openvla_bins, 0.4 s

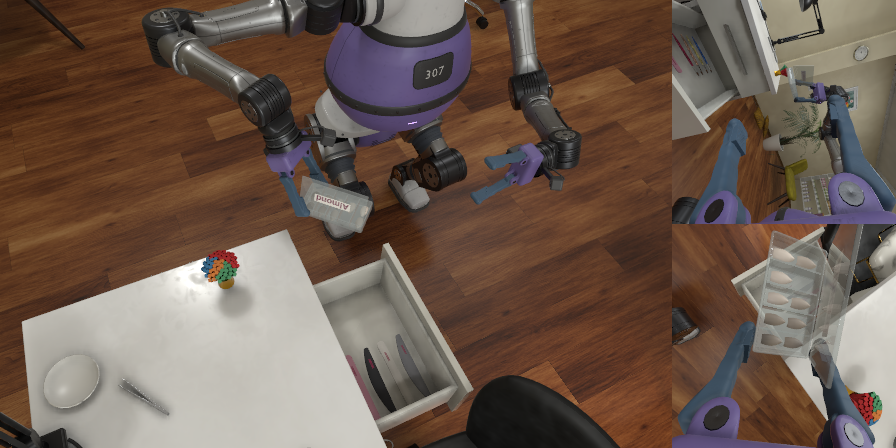R -49 -55 973, 34 74 58, -41 67 -62, 68. L 310 -90 1044, -90 35 -26, 2 -56 -83, 100. Camera 1204, 2 -56 -83

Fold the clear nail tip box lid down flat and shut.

190 106 157 128 104 93 163 115 132 125 128 128 128 255
